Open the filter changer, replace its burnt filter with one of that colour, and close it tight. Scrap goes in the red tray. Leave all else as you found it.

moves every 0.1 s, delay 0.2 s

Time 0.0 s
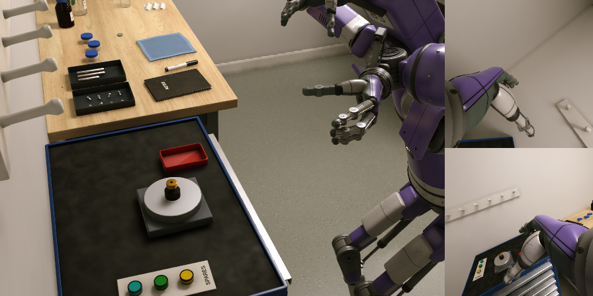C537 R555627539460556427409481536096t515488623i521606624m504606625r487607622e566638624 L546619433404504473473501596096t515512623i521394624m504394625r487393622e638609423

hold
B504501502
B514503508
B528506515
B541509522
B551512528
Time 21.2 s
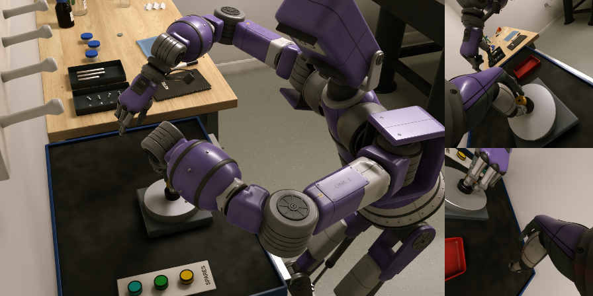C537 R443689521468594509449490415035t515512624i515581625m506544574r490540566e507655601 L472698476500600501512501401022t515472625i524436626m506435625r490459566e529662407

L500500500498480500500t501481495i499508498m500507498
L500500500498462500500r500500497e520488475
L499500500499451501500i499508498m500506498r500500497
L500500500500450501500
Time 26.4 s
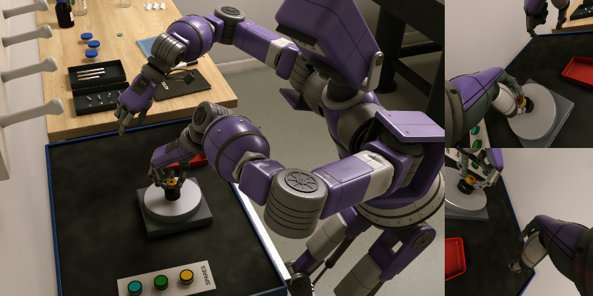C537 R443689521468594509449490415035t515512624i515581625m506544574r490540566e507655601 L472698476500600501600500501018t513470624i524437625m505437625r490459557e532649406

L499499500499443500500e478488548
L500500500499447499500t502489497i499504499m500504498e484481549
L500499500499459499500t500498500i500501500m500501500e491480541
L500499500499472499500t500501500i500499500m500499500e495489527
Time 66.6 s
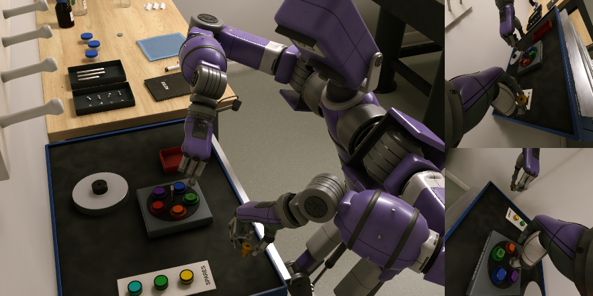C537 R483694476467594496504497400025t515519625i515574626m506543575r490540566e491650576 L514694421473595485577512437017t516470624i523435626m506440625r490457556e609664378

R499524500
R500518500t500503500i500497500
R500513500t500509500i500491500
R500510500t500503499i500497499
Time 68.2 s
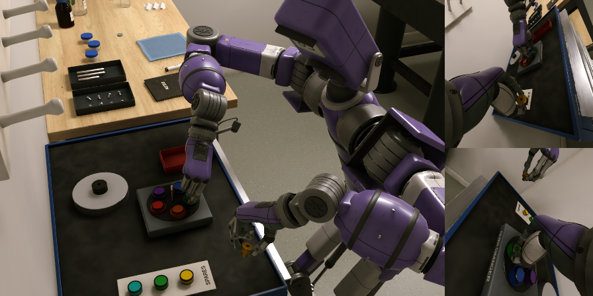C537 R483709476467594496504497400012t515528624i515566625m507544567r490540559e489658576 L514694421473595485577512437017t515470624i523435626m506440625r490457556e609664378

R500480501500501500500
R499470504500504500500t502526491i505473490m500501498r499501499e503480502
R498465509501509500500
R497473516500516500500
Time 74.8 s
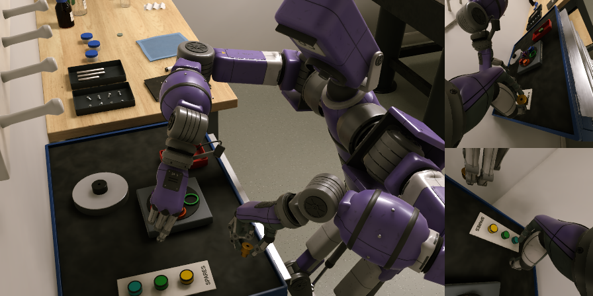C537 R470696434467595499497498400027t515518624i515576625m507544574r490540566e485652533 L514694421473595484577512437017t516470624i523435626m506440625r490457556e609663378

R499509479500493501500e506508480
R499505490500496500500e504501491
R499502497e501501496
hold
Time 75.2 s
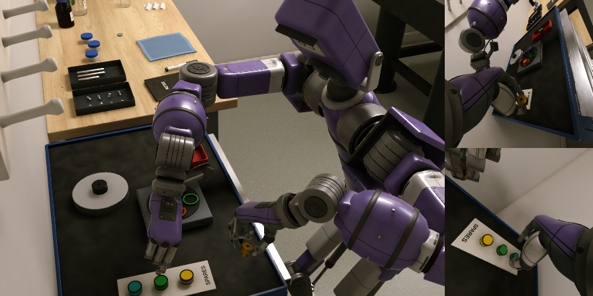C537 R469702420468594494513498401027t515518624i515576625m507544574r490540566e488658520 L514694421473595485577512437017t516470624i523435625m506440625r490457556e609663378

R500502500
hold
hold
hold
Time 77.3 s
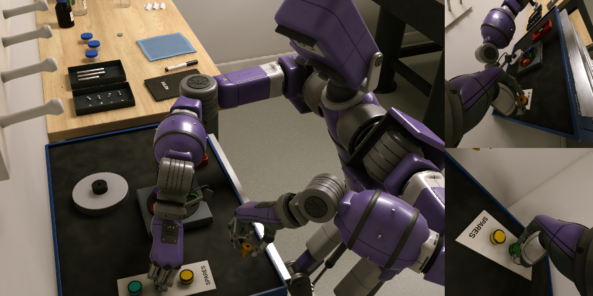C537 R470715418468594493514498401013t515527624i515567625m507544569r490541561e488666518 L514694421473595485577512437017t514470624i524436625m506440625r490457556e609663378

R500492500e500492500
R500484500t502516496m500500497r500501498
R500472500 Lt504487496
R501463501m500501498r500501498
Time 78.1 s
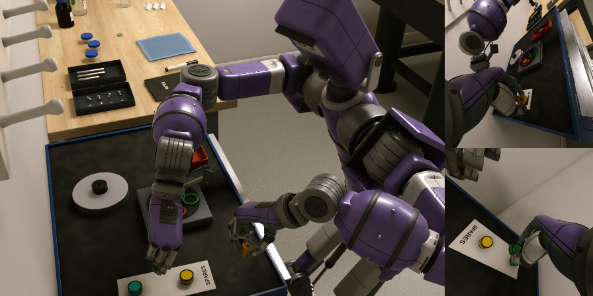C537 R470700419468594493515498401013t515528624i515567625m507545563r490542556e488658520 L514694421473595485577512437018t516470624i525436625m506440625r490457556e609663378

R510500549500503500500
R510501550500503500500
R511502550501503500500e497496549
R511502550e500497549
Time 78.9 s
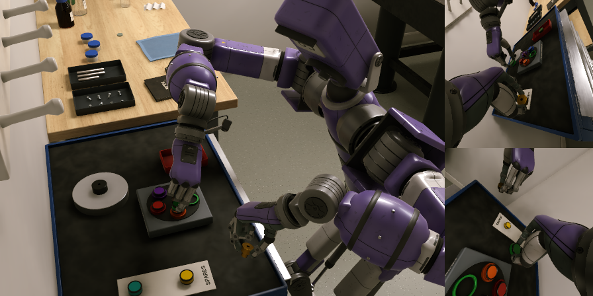C537 R479693457466594495508497400013t515528624i515567625m507545563r490543556e485652557 L514694421473595485577512437018t516470624i525436625m506440625r490457556e609663378

R507501531501501500500
R504501521501501500500
R502501511
hold
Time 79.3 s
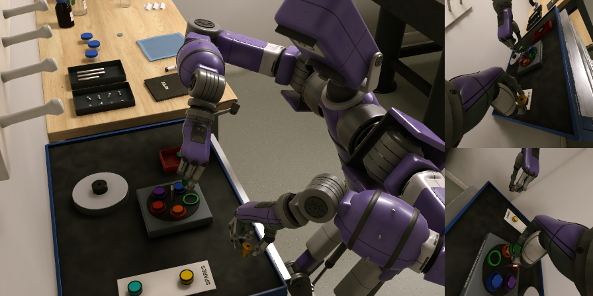C537 R483693475466594496505497400013t515528624i515567625m507545563r490543556e490652575 L514694421473595485577512437018t516470624i525436625m506440625r490457556e609663378

R500500500
hold
hold
R500509500
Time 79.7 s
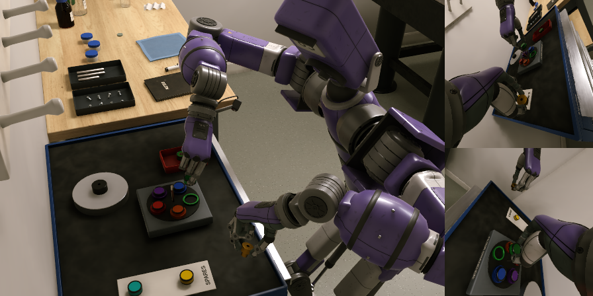C537 R483694476467594496504498400013t515528624i515567625m507545563r490543556e490652576 L514694421473595485577512437018t516470624i525436625m506440625r490457556e609663378

R500518500500501500500
R500526500
R499527500
R500523500
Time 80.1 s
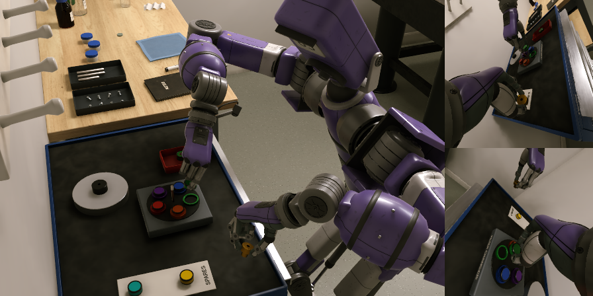C537 R483698476467594497504498400013t515528624i515567625m507545563r490543556e490654576 L514694421473595485577512437018t516470624i525436625m506440625r490457556e609663378

R500515500
R500510500
R500509500
hold
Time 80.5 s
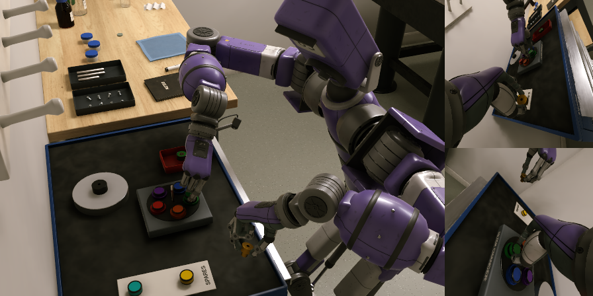C537 R483707476467594497504498400013t515528624i515567625m507545563r490543556e489660576 L514694421473595485577512437018t516470624i525436625m506440625r490457556e609663378

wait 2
Rt502512497i502488497
R500501500t501504499i501496499
R500500500t500499500i500501500e500497501
R500498500t500499500i500501500e500496501
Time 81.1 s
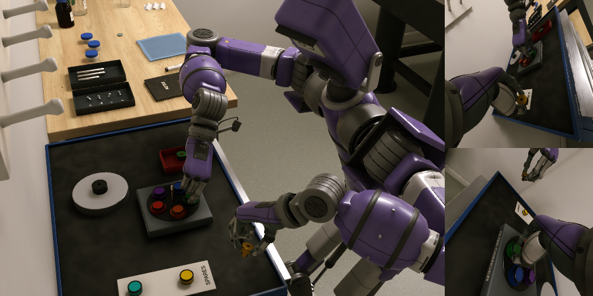C537 R483708476467594496504497400013t514528624i515567625m507545563r490543556e489661576 L514694421473595485577512437018t516470624i525436625m506440625r490457556e609663378

R500492501t500498500i500502500e501494501
R501487500499500500500t501502500i500499500m500499511r500498510e501494501
R501489498498500500500t501509499i501492499m500499509r500498508e501495501
R502495495497499500500t502516496i502486497m500500504r500499504
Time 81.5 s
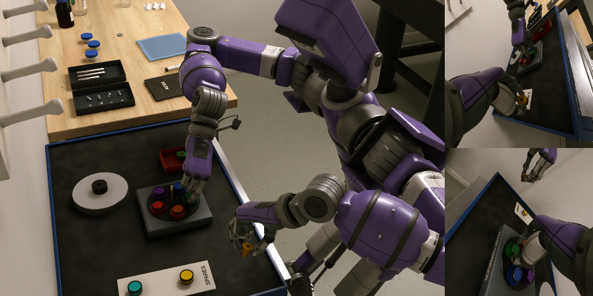C537 R483706476467594496504497400016t514526624i515569625m507545564r490542556e489659576 L514694421473595485577512437018t516470624i525436625m506440625r490457556e609664378

R502497492495498500500t500499501i500501501m499500503r500500503
R502500492496498499500t500495501i499505501
R501500495497499500500t500500501i499500500m500500502r500500502
R501502498499500500500t500498501i499500501m500500501r500500501
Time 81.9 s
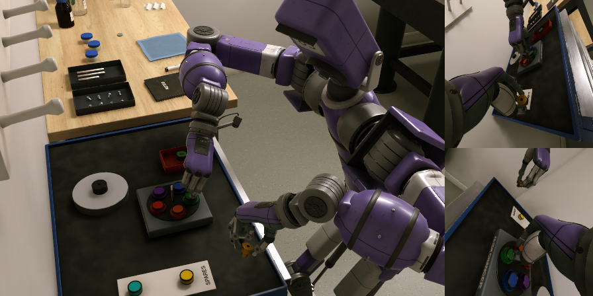C537 R484704474467594491505492400005t515534623i516563624m506543572r490540564e490659576 L514694421473595485577512437018t516470624i525436625m506440625r490457556e609663378

R500505500t500503500i500497500
R500507500t500509498i501491498m500500498r500500498
R500508500t500498500i500501500m500500501r500500501
R500509500t501495501m500500501r500500501
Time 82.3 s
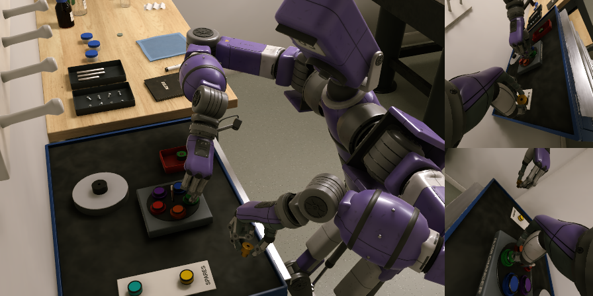C537 R484705473467594489506491401006t515532624i515563625m506543574r490540566e489660576 L514694421473595485577512437018t516470624i525436625m506440625r490457556e609663378

R500508500t501490502
R499508501t502489503
R499508501t503489503
Rt504488503
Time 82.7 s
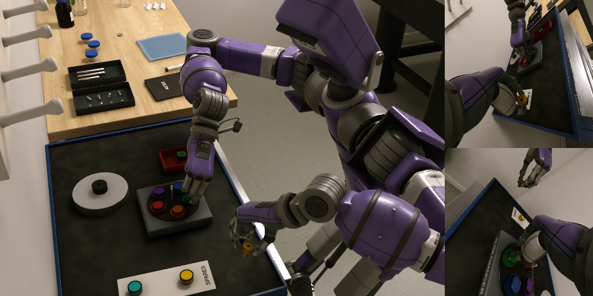C537 R484706472467594489506490401003t513535623i515564625m506543574r490540566e489661576 L514694421473595485577512437018t516470624i525436625m506440625r490457556e609663378

Rt505487503
Rt505486503
Rt506485503
Rt506485503
R499506502t507482503i500502500
R499499502t507481503 Lt504486496i497512496
R498488502t508481503
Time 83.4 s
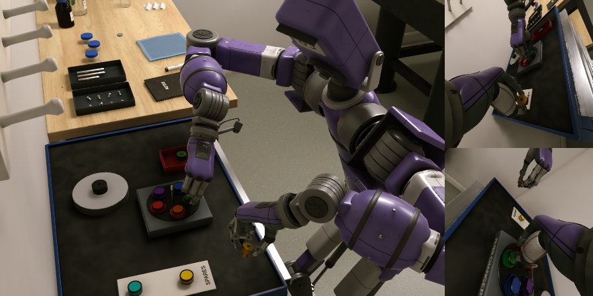C537 R484706472466594489506490401005t513534623i515564625m506543574r490540566e489661575 L514694421473595485577512437018t516470624i525436625m506440625r490457556e609663378

R496473502t506487501
R491462503500501500500t499499499i500504500e503479503
R475470507501504500500t495502498i499509500e504483505
R458484510502506499500t495498499i499514500e503492505 Lt501486496
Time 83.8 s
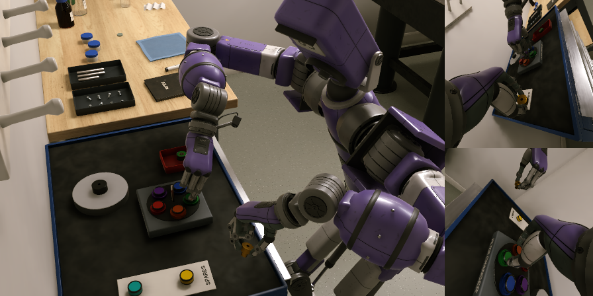C537 R483700473467594490506491401025t520515626i516566625m506543574r490540566e489658576 L514694421473595485577512437018t518471624i523436625m506441625r490457556e609663378

R449494512502507499500e502498505
R447500513502507499500t499497500i500506500
R449500513502507500500
R449501513502507500500
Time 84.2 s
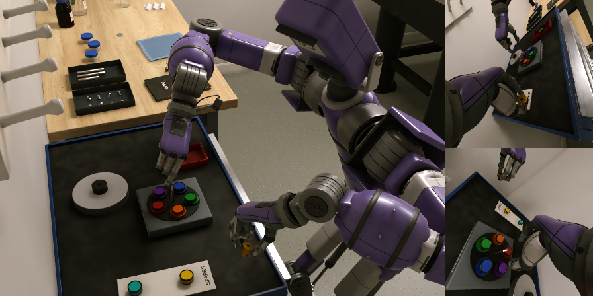C537 R468692477467594494498493400032t516514625i515579625m506543574r490540566e491654577 L514694421473595485577512437018t517471624i523436625m506441625r490457556e609663378

R448503513502507500500
R448506512502507500500e496502490 Lt500486496i499512496
R451508512502506500500e495502487
R457509510502505500500e495503486
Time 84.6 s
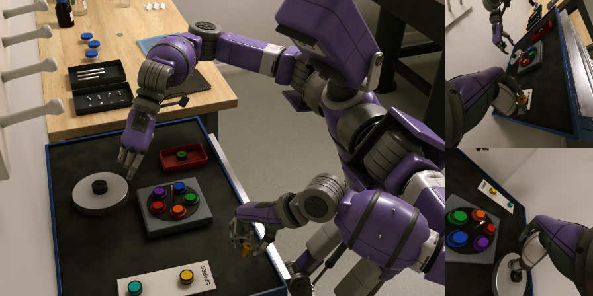C537 R446692483468595500488496401033t515513624i515580625m506543574r490540566e490656576 L514694421473595485577512437018t517471624i523436625m506441625r490457556e609663378

R468508508501504500500
R479507505501503500500
R489503502
hold
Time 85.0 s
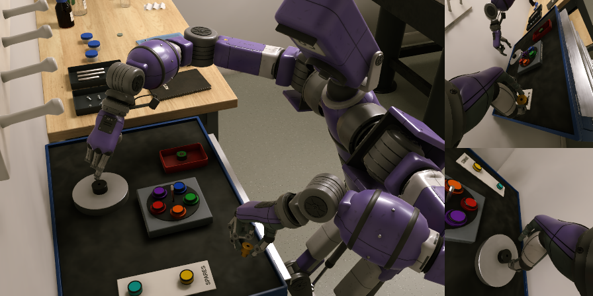C537 R428696488470595505480499402033t515513624i515580625m506543574r490540566e487657570 L514694421473595485577512437017t515470624i524436625m506440625r490457556e609663378

hold
hold
hold
R500507500
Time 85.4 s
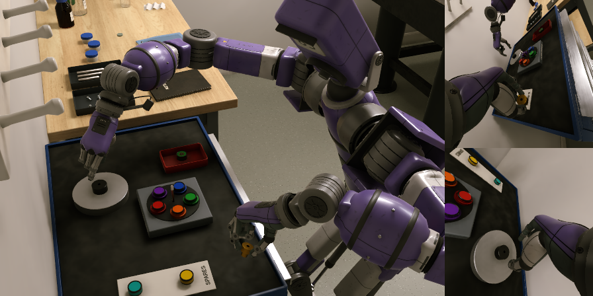C537 R425697489470595506479499402033t515513624i515580625m506543574r490540566e487658569 L514694421473595485577512437017t515470624i524436625m506440625r490457556e609663378

R500514500
R500521500
R500524500
R500521500 Lt503486496
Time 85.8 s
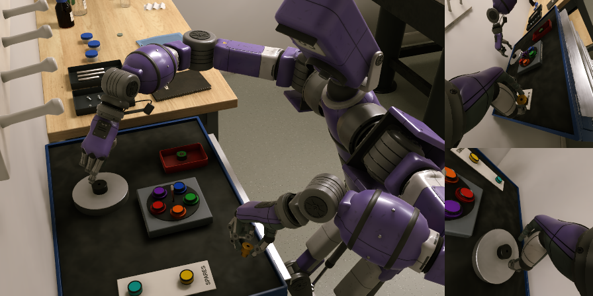C537 R425701489469595506479499402033t515513624i515580625m506543574r490540566e487659569 L514694421473595485577512437017t515470624i524436625m506440625r490457556e609663378

R500516500t500504500i500497500
R500511500t500510500i500492500
R500509500t500512500i500488500
R500505500t500503500i501497500
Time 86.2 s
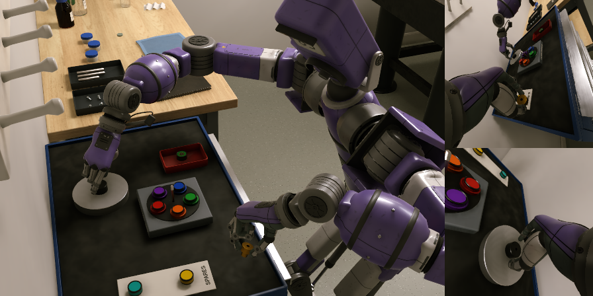C537 R425709489470595506479499402031t515515624i515579625m506543574r490540566e487663569 L514694421473595485577512437017t516470624i524436625m506440625r490457556e609663378

R500502500t500511498i501489498m500500498r500500498
Rt502520494i503480494m500500497r500500497
Rt502527491i503473491m500500497
Rt502525492m500500497r500500497
Rt502526491i504473491m500500497r500500497
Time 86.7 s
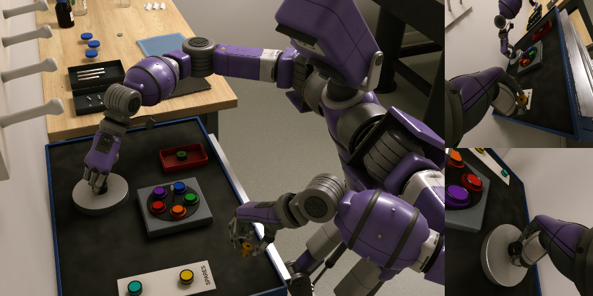C537 R425711489469595506479499402018t515524624i516571625m506543572r490540564e487664569 L514694421473595485577512437017t516470624i524436625m506440625r490457556e609663378

Rm500500497
Rm500500497r500500497
R500498500
R500491500m500500497r500501497
R501481500e500490500
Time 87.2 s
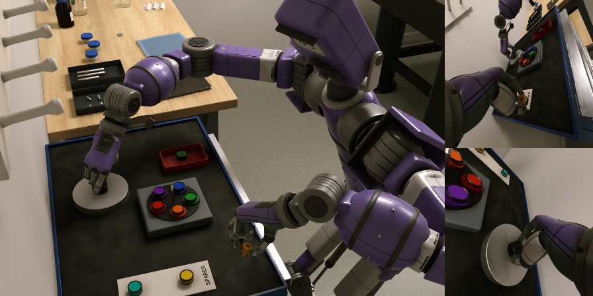C537 R425711489469595506479499402017t516525624i516571625m506543568r490540560e487664569 L514694421473595485577512437017t516470624i524436625m506440625r490457556e609663378

R507468498t502526492m500500497r500501498e502482503
R515459496
R528458493
R538465490m500501499r500501499
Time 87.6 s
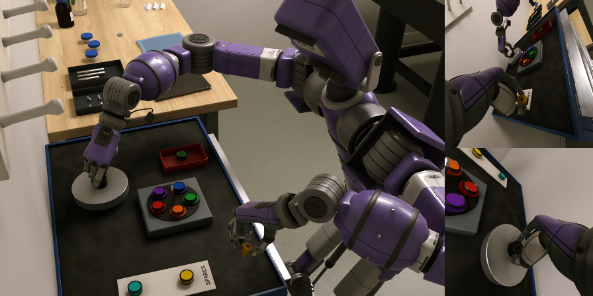C537 R426704489470595506479499402017t515525624i517571625m506543565r490541557e487660570 L514694421473595485577512437017t516470624i524436625m506440625r490457556e609663378

R546472488
R550479487500500500500e506482507
R553488487t504527491
R552496487
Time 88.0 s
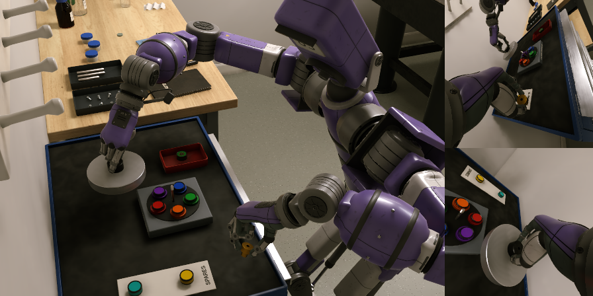C537 R441688484469595506479499402018t515525624i517571625m506544563r490542556e489653573 L514694421473595485577512437017t516470624i524436625m506440625r490457556e609663378

R549506487
R543512489
R532515492
R520513495
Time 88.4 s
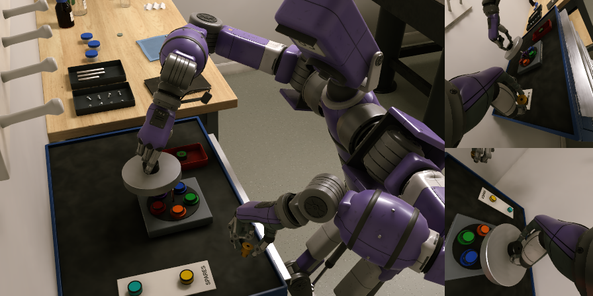C537 R463687478469595506479499402018t516525624i517571625m506544563r490543556e490648573 L514694421473595485577512437017t516470624i524436625m506440625r490457556e609663378

R509508497
hold
hold
hold
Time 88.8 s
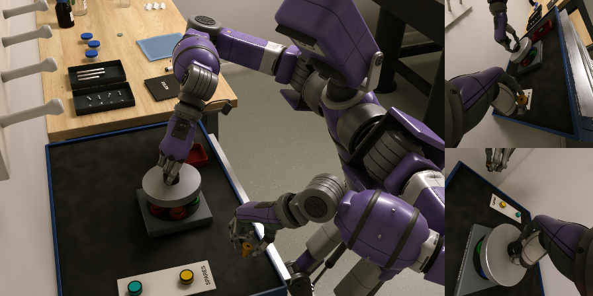C537 R473692476469595506479499402018t516525624i517571625m506544563r490543556e489650571 L514694421473595485577512437017t516470624i524436625m506440625r490457556e609663378

hold
R499505501
R498512501e500503502
R498516500
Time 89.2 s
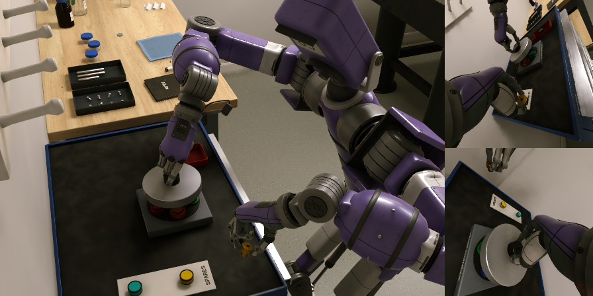C537 R473692476469595506479499402018t516525624i517571625m506544563r490543556e489650571 L514694421473595485577512437017t516470624i524436625m506440625r490457556e609663378

R499516500
R500516500
R500516500
R500513500
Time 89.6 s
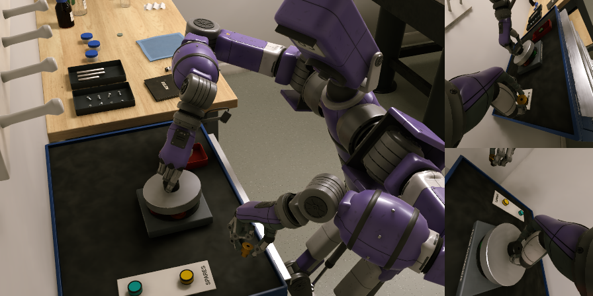C537 R472698476469595506479499402018t516525624i517571625m506544563r490543556e489652572 L514694421473595485577512437017t516470624i524436625m506440625r490457556e609663378

R500510500
R500505500
hold
hold
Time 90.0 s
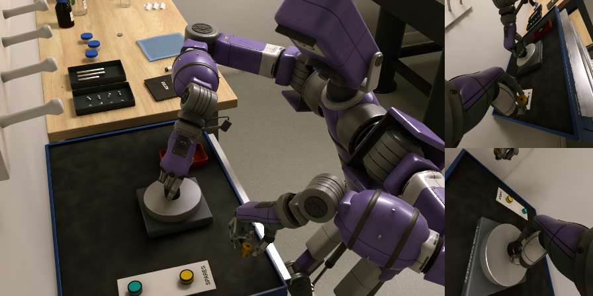C537 R472704476469595506479499402018t517524624i517570625m506544563r490543556e488655572 L514694421473595485577512437017t516470624i524436625m506440625r490457556e609663378

Rt501514497i500486497
R499499500t501500500i500499500 L499500501
R499497500t500499500i500501500 L495499504501496500500
R499494500t500499500i501501500 L489498507502492500500
R500486501t500499500i501502500 L482496512503486500500
R499478502t500498500i501502500 L476495516503482500500
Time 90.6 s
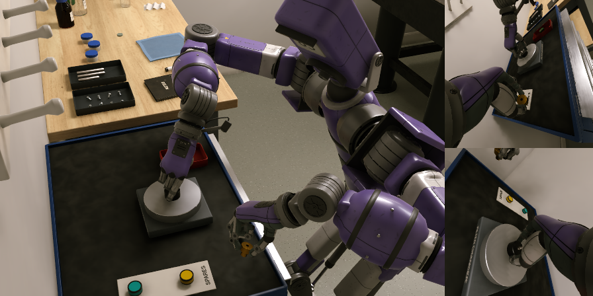C537 R472704476469595506479499402021t517522624i517572625m506544563r490543556e488655572 L513694422473595484578512438017t516470624i524436625m506440625r490457556e608663378

R492474511499502501500t499490500i499509500m500499504r500499504e506487511 L472495519504479499500
R483476523499505501500m500500506r500499505e510489522 L471495520505477499500
R475484534498507501500t499493500i498505500m500500507r500499505e513497530 L471495521505476500500
R470493540498509501500m500500506r500499505 L472495522505476501500
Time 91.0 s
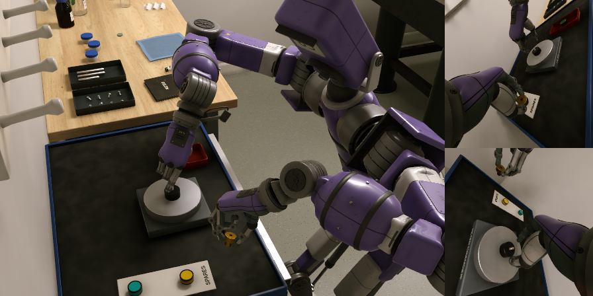C537 R471696477469595505478498402026t517519624i517576625m506544564r490542557e490651574 L504692428478596483591513460017t516470624i524436625m506440625r490457556e593653377

R468498541498509501500i499500500m500499505r500499505 L474495523505476500500
R468499541498509501500 L476497523505476500500
R468498542498509501500m500500502 L477497523505476500500
R468497542498509502500r500500501 L479498523505476500500
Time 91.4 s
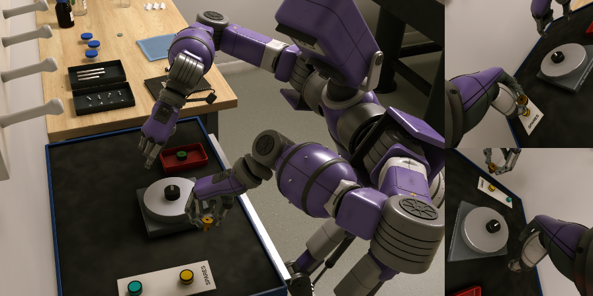C537 R459691494468594507467495406035t516512624i515581625m506543572r490541564e496652587 L493690438485597483599514495017t516470624i524436625m506440625r490457556e569642383

R470498539498509502500e514504520 L481499524505477499500
R473499535498508501500e512503516 L482499524505477499500
R480499526499506501500e508503510 L484499524504477500500
R487499518499504501500e505503507 L485500525504476500500
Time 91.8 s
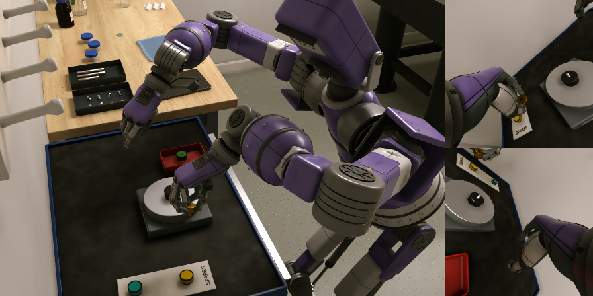C537 R446690512467594508455491411035t516512624i515581625m506543574r490540566e503656597 L484690448491599486595512530017t516470624i524436625m506440625r490457556e548635396

R493498509e502501503 L486500525504477500500
R498499503500501500500e501500501 L488501525505477500500
Re499499499 L489501525505477500500
L490501525505478500500
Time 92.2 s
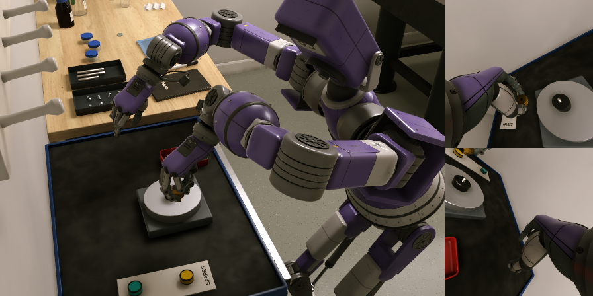C537 R439690520467594508449489414035t516512624i515581625m506543574r490540566e505657600 L477690459496599491579509561017t516470624i524436625m506440625r490457556e534633412

L491502525504479499500e483499537
L492502523504481499500e489493536
R500500500 L494500517503485500500e493494528
L497500511502490501500
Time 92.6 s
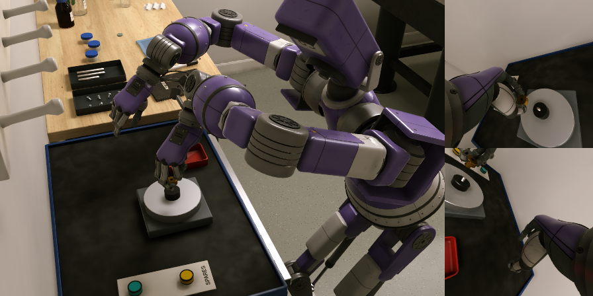C537 R440690520467594509449490415035t516512624i515581625m506543574r490540566e505657600 L474691470499600497554503584017t516470624i524436625m506440625r490457556e525633428

L499500505501495500500t504486496i497513496m500501500
hold
L500500500
hold
